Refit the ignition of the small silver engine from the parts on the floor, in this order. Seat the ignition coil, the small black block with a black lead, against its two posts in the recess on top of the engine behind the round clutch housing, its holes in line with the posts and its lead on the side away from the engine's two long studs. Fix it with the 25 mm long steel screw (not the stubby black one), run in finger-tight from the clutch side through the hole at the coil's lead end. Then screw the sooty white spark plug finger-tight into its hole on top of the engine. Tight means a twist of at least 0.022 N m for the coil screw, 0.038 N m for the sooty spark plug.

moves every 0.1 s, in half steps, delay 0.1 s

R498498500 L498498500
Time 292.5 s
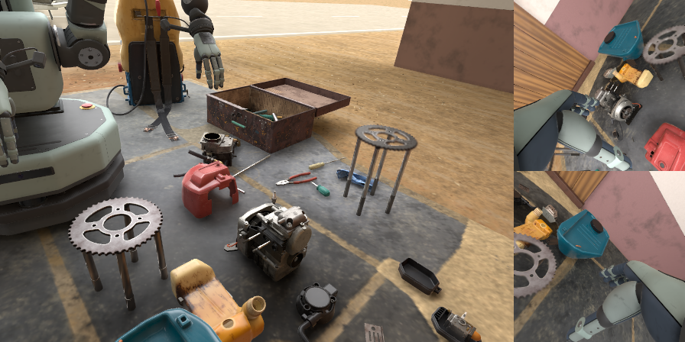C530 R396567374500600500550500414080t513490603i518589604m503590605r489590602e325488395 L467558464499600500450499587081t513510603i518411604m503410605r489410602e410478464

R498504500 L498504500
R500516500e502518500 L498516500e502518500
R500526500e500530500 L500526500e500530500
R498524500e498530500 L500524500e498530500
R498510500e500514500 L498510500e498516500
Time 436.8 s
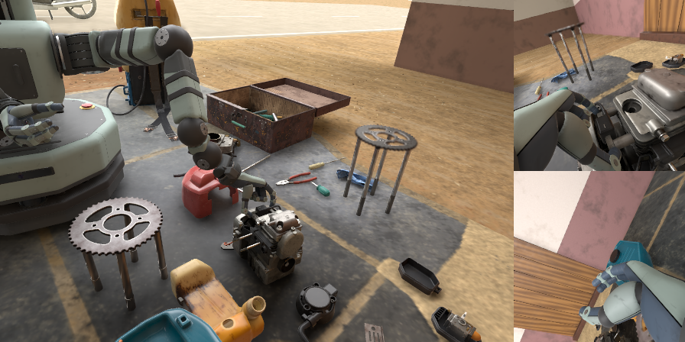C530 R412556383596471500511535407034t513516605i519563605m506562605r491534555e322587373 L510627414534584457421500439040t510499597i512430598m505462552r492464547e451535454

hold
hold
hold
hold
hold
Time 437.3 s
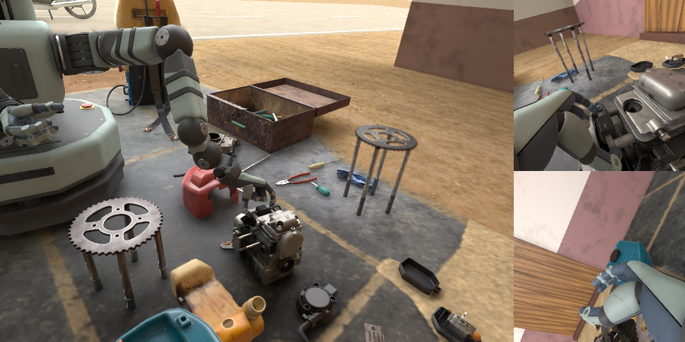C530 R412556383596471500511535407034t513516605i519563605m506562605r491534555e322587373 L510627414534584457421500439040t511499597i512430598m505462552r492464547e451535454

hold
hold
Lt510479499
Lt501481499i502511499
hold
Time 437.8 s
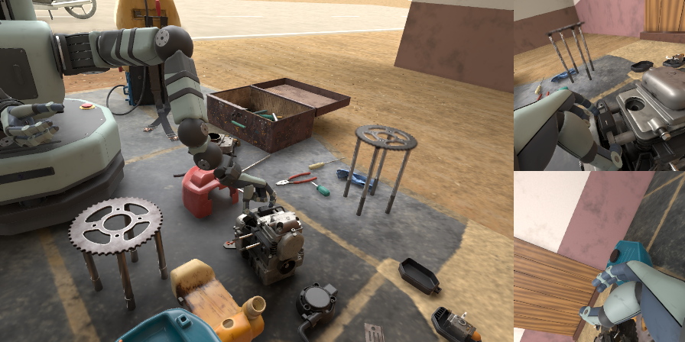C530 R412556383596471500511535407034t513516605i519563605m506562605r491534555e322587373 L510628414534584457421500438032t513494597i513436597m505462552r492464547e451535454

Lt501485499
Lt504485499
L508498502
Lt506485499
hold
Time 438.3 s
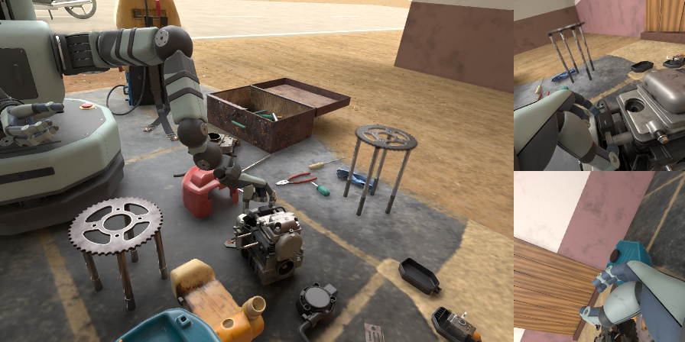C530 R412556383596471500511535407034t513516605i519563605m506562605r491534555e322587373 L510628414534584457421500438032t509494597i513437598m505462552r492464547e451536454

Lt507485499
L504496506t508485499
hold
L504496506
Lt503486499i501503499
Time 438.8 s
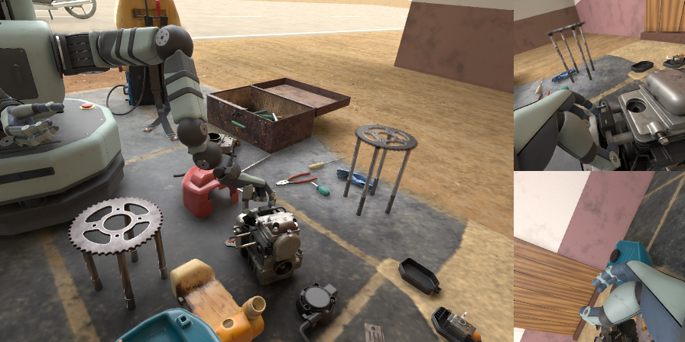C530 R412556383596471500511535407034t513516605i519563605m506562605r491534555e322587373 L510627415534584457421500438030t510493597i513439598m505462552r492464547e451535454

hold
hold
L508498504
Lt505486499
hold
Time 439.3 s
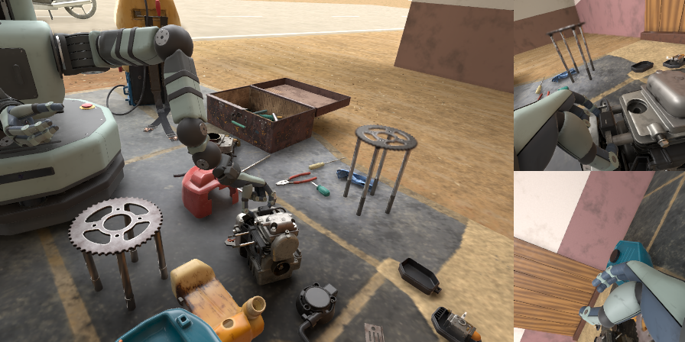C530 R412556383596471500511535407034t513516605i519563605m506562605r491534555e322587373 L510627415534584457421500438030t508493597i514439598m505462552r492464547e451535454

hold
hold
Lt506486500
hold
Lt507486500i500503499
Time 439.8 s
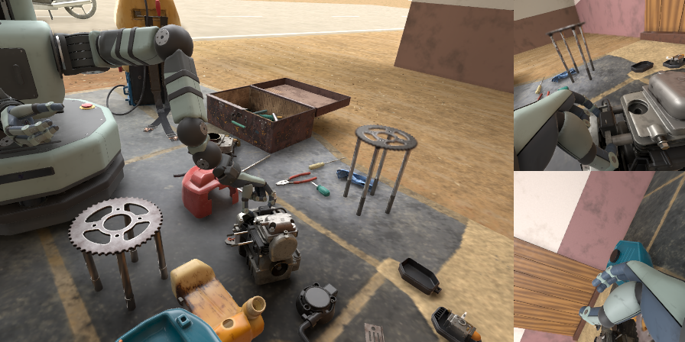C530 R412556383596471500511535407034t513516605i519563605m506562605r491534555e322587373 L510627415534584457421500438030t508493597i514439598m505462552r492464547e451535454

Lt505488500
L506498504t502495500i500501500
L506496506t500500501i500499500
L506494506t500500501i500499501
L506494506t501499502i500498503
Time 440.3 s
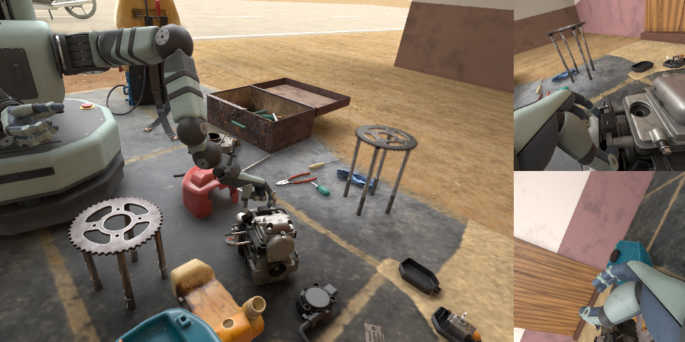C530 R412556383596471500511535407034t513516605i519563605m506562605r491534555e322587373 L510627415534584457421500438034t506497597i514439597m505462552r492464547e451535455

L504494506t502498502i500498503
L502494506t503498504i500498505
Lt503499506i500493506m500501502r500501502
Lt508498506i499488505m500501506r500501504
Lt509496505i499488502m500502506r500502505
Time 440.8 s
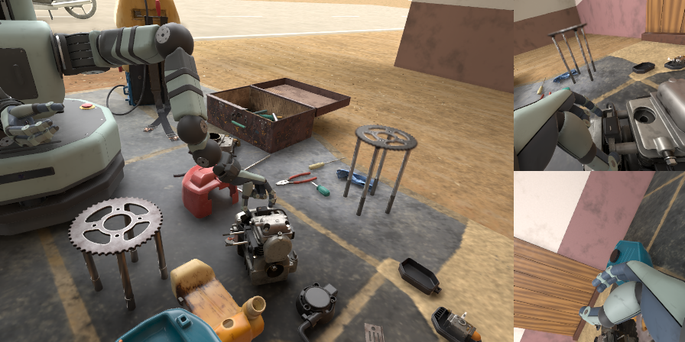C530 R412556383596471500511535407034t513516605i519563605m506562605r491534555e322587373 L510626416535583457422501438042t504502602i514432605m505463553r492465548e451534455

Lt512495503i499491500m500501506r500501505
Lt511494502i500494499m500500505r500501504
Lt511493501i500496499r500500503
Lt509494500m500499502
hold
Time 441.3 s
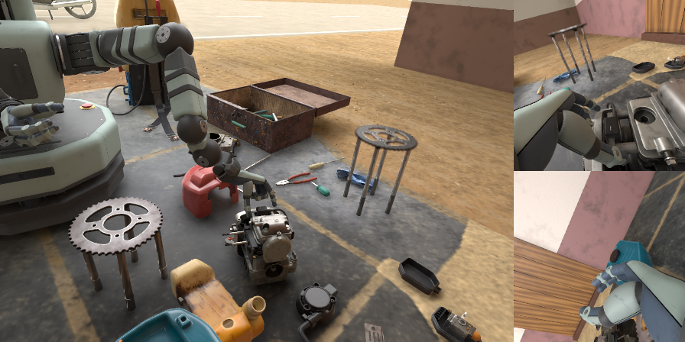C530 R412556383596471500511535407034t513516605i519563605m506562605r491534555e322587373 L510626416534583457421500438049t514503604i513420605m505464562r492466555e451534455

hold
Lt504494501
Lt503494501
hold
Lt502493501
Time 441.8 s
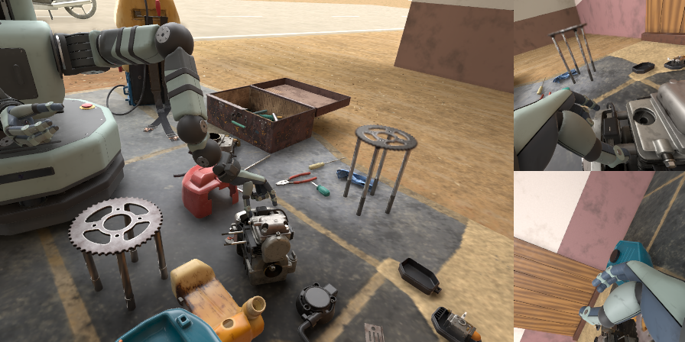C530 R412556383596471500511535407034t513516605i519563605m506562605r491534555e322587373 L510626416534583457421500438050t516504604i513419605m505463562r492466555e451534455

Lt502493501
Lt501493502
hold
Lt501492502
hold
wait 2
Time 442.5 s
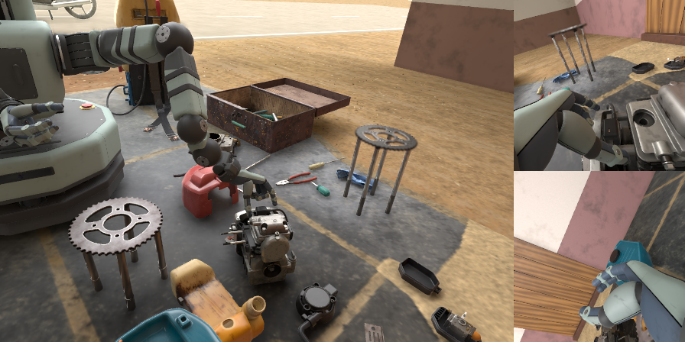C530 R412556383596471500511535407034t513516605i519563605m506562605r491534555e322587373 L510626416534583457421500438050t513504605i513419605m505463562r492466555e451534455

Lt502491501
hold
Lt502491500
Lt502491500
hold
Lt502491501
Lt502491501
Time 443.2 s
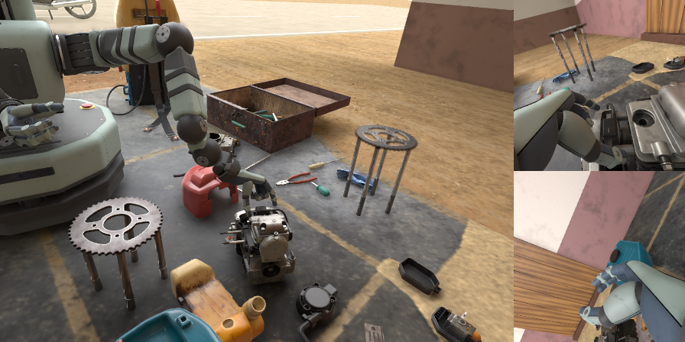C530 R412556383596471500511535407034t513516605i519563605m506562605r491534555e322587373 L509626415534583457421500438049t512503604i513419605m505463562r492466555e451534455

hold
hold
hold
Lt503491502
hold
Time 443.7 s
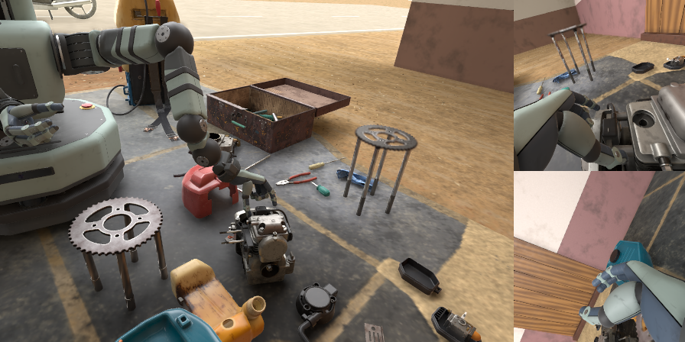C530 R412556383596471500511535407034t513516605i519563605m506562605r491534555e322587373 L509626415534583457421500438050t512504604i513419605m505463562r492466555e451534456

Lt503490502
hold
hold
Lt504489502
hold
hold
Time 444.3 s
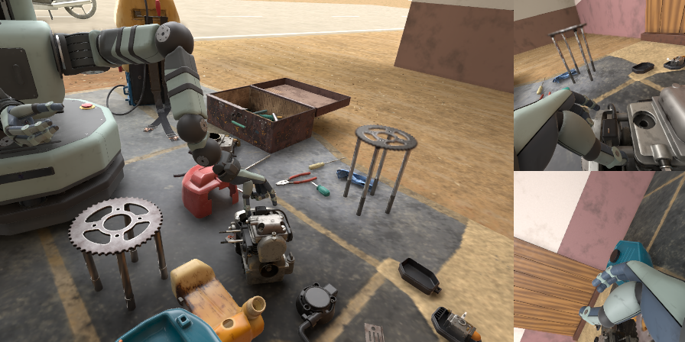C530 R412556383596471500511535407034t513516605i519563605m506562605r491534555e322587373 L509626416534583457421500438050t511504604i513419605m505463562r492466555e451534456

Lt505488501
hold
hold
Lt505488501
hold
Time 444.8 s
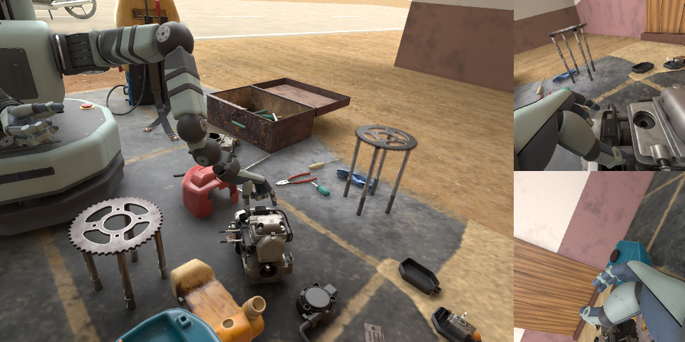C530 R412556383596471500511535407034t513516605i519563605m506562605r491534555e322587373 L509626416534583456421500438050t512503604i513419605m505463562r492466555e451534456

hold
Lt506488501
hold
Lt506487502
hold
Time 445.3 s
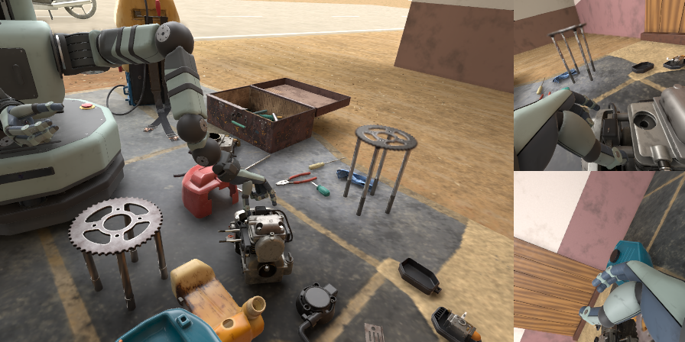C530 R412556383596471500511535407034t513516605i519563605m506562605r491534555e322587373 L509626416534583457421500438050t512504604i513419605m505463562r492466555e451534456

hold
L506502502
Lt507486502
hold
hold
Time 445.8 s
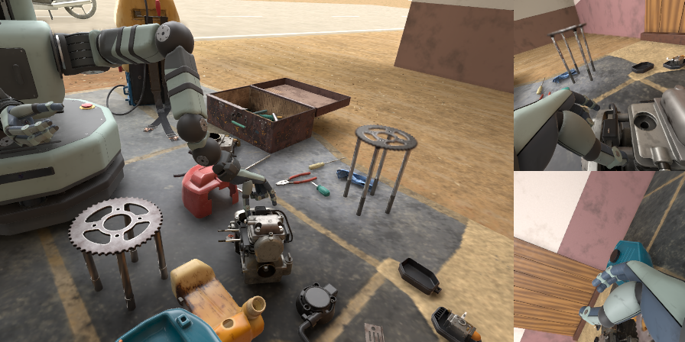C530 R412556383596471500511535407034t513516605i519563605m506562605r491534555e322587373 L509626416534583456421500439051t512504604i513419605m505463562r492466555e451533456

Lt507485501
Lt507484501
hold
hold
Lt508484502
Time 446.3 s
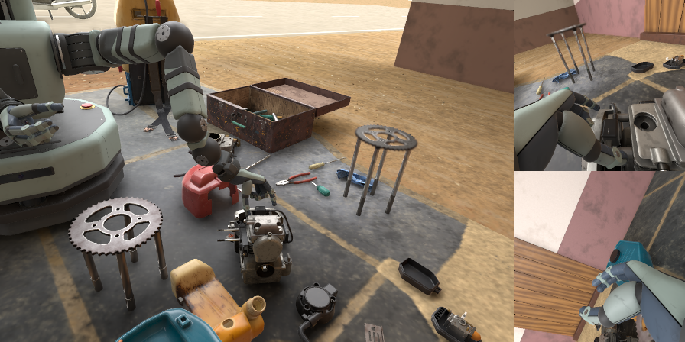C530 R412556383596471500511535407034t513516605i519563605m506562605r491534555e322587373 L509626416533584456421500439050t512504604i513419605m505463562r492466555e451533456

Lt508483502
hold
hold
Lt508482501
hold
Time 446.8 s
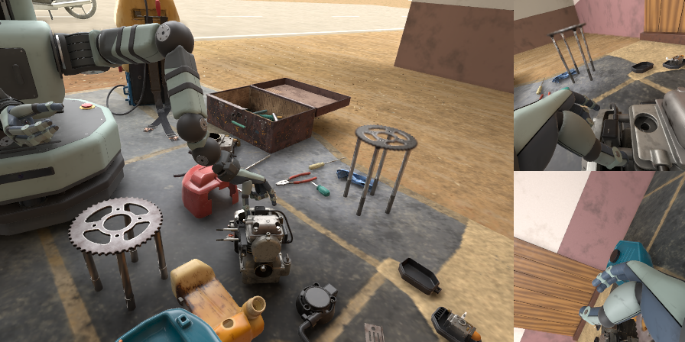C530 R412556383596471500511535407034t513516605i519563605m506562605r491534555e322587373 L509626416533584456421500439051t512505604i513419605m505463562r492466555e451533456

Lt509481501
hold
Lt509481501
hold
Lt509481501
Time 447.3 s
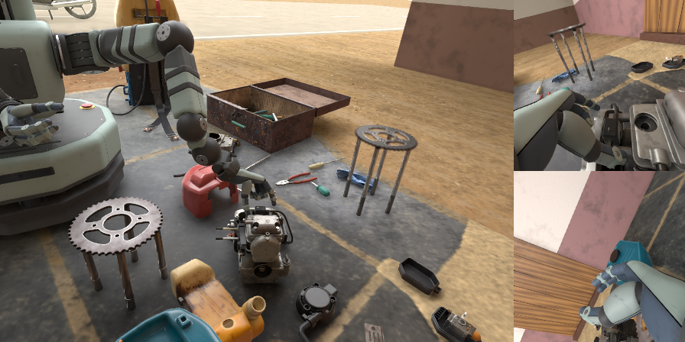C530 R412556383596471500511535407034t513516605i519563605m506562605r491534555e322587373 L509625415533584456421499439050t513503604i513419605m505463562r492466555e451533456

hold
hold
hold
hold
hold
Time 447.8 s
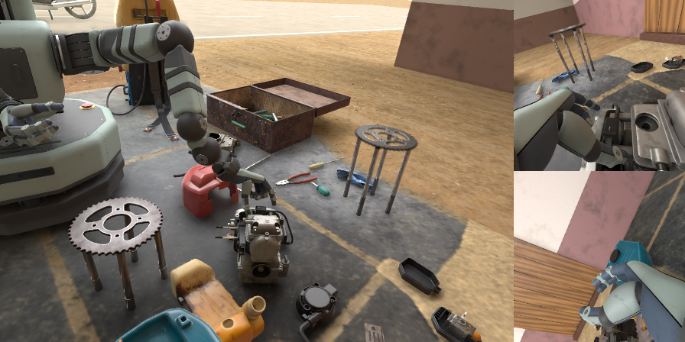C530 R412556383596471500511535407034t513516605i519563605m506562605r491534555e322587373 L509625416533583456421499439049t513503604i513419605m505463562r492466555e451533456

Lt508481502
hold
Lt507480502
hold
Lt507479501
